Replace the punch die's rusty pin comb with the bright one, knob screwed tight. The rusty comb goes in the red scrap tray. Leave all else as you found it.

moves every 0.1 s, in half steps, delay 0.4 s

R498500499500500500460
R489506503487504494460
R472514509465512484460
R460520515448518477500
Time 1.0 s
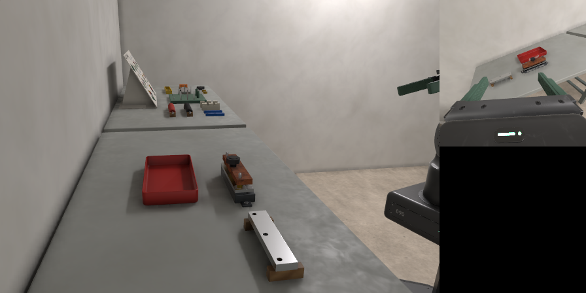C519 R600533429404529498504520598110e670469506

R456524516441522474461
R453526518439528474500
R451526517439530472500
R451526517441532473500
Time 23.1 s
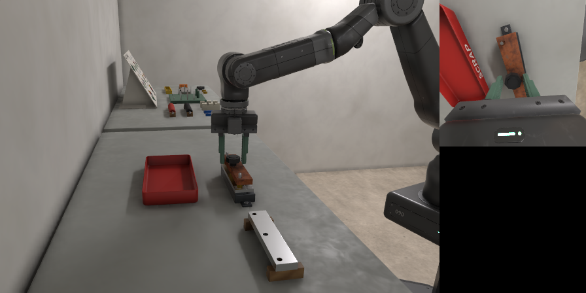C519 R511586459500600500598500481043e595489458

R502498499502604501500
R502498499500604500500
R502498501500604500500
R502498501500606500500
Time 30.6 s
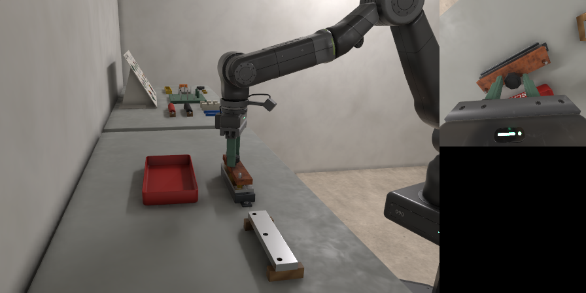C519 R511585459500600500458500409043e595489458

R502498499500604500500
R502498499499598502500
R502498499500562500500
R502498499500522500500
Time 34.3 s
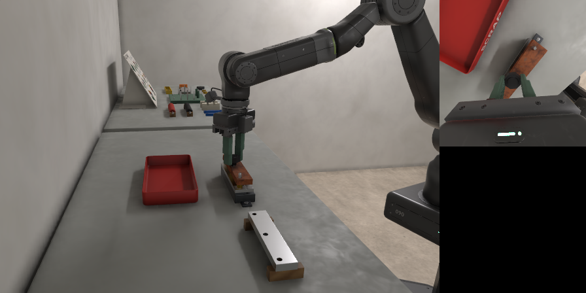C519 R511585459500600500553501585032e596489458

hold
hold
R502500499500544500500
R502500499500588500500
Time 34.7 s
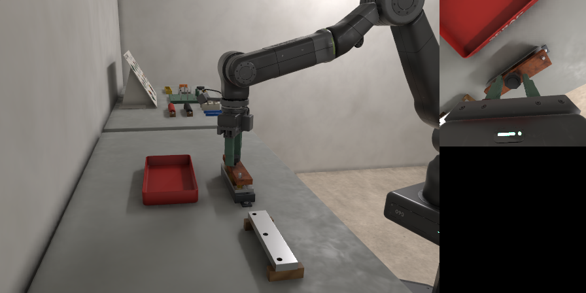C519 R511585459500600500536500593043e595489458

R502498499502604501500
R502498501502604501500
R502498501500604500500
R502498501500604500500
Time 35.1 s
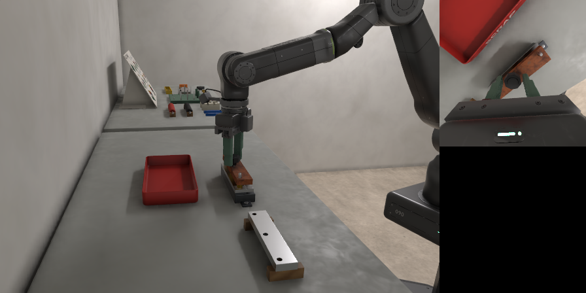C519 R511585459501600499564500577043e595489458

R502498499502604501500
R502498499502604501500
R502498499500606500500
R502498501500606500500
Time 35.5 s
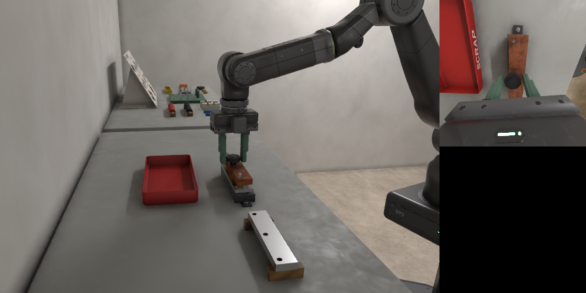C519 R511585459500600499600500510043e595489458

R502498501500604500500
R502498501500604500500
R502498499500604500500
R502498499502604501500
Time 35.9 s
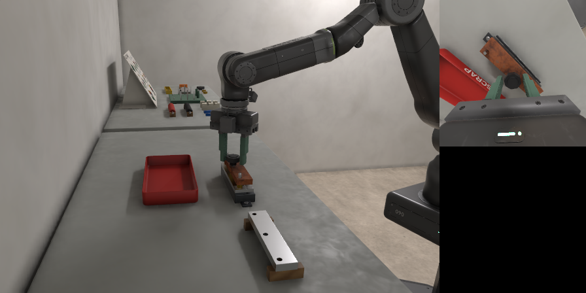C519 R511585459500600500577500436043e595489458

R502498499502604501500
R502498501500606500500
R502498501500606500500
R502498501500604500500
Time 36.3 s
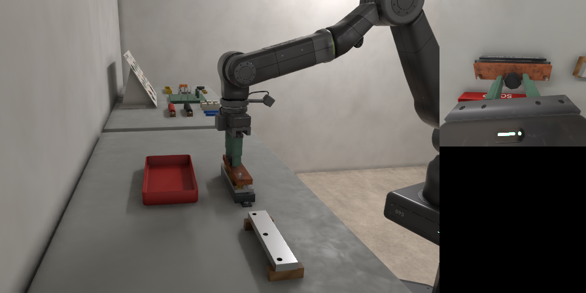C519 R511585459500600500510500401043e596489458

R502498499500604500500
R502498499500598500460
R502498499500562500460
R502498501500522500460
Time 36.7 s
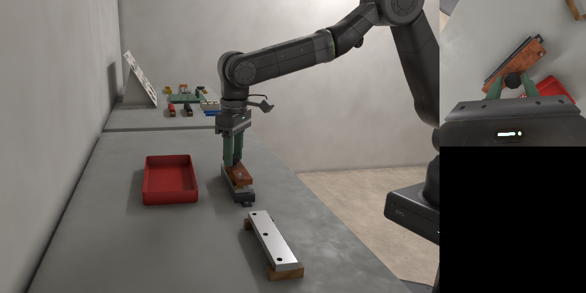C519 R511585459500600500437500423043e595489458

R502498501500502500460
hold
hold
R502498501502492501500
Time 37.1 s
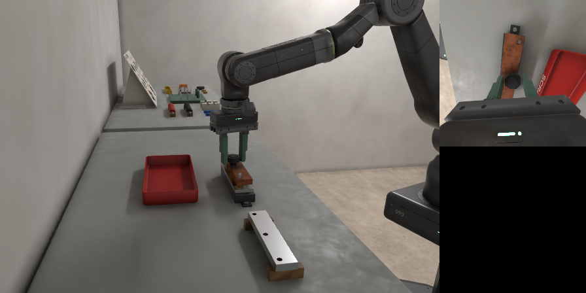C519 R511585459501600499408500460033e595489458

R502498501499456502500
R502498501499416502500
R502498501500398500500
R502496501500394500500
R502496501499392502500
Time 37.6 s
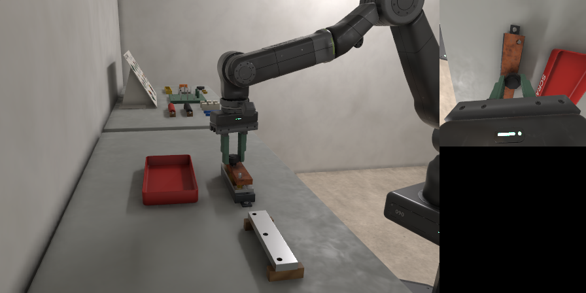C519 R511585459500600499411500454032e596489458

R502496501499392502500
R502496501498394499500
R502496501498394499500
R502496501498394499500
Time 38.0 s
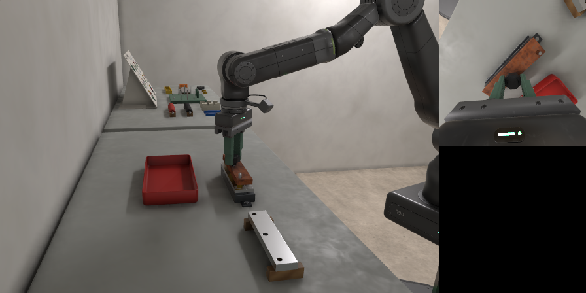C519 R511585459500600500467500406032e596489458

R502494499498394499500
R502494499498392499500
R502494499498392499500
R502494499498394499500
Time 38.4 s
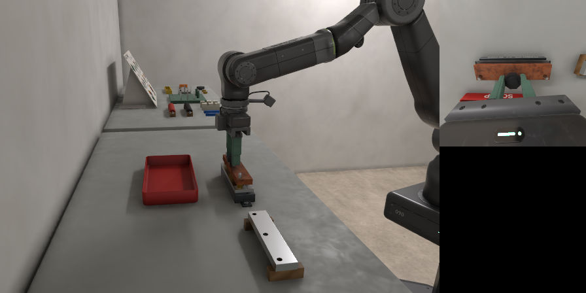C519 R511585459500600500544500410032e596489458

R502494499498394499500
R502492499498394499500
R502492499499392498500
R502492499499392498500
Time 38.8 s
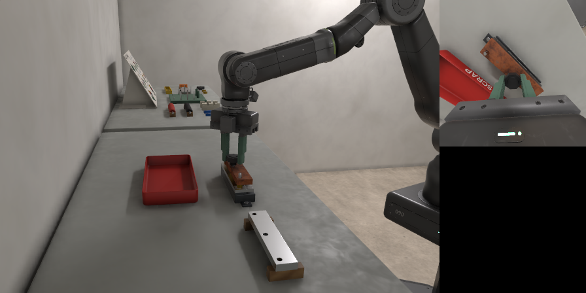C519 R511585459500600500595500470032e596489458

R502492499498394499500
R502494499500394500500
R502498501500396500500
R502498501500414500500
